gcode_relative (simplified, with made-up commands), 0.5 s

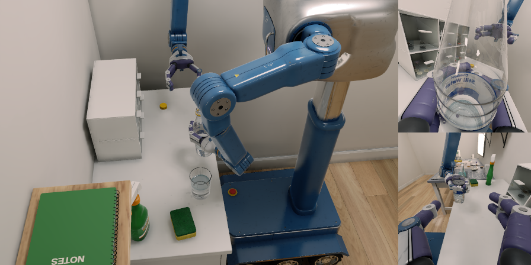R 450 -64 193, -6 97 -22, 100 6 0, 90, tips 0 -54 146, 12 53 146, -12 53 147. L 438 101 133, 56 -82 -7, -82 -57 10, 0, tips 0 6 142, 12 2 142, -12 2 142. Camera 517 1109 1124, -7 -70 -71, -99 10 0

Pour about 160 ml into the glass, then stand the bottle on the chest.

T1 G91 G1 X0.0 Y0.0 Z0.0 A0.0 B0.0 C0.0 S90.5
T2 G91 G1 X35.2 Y-30.9 Z-28.5 A1.6 B-3.3 C5.2 S0.0
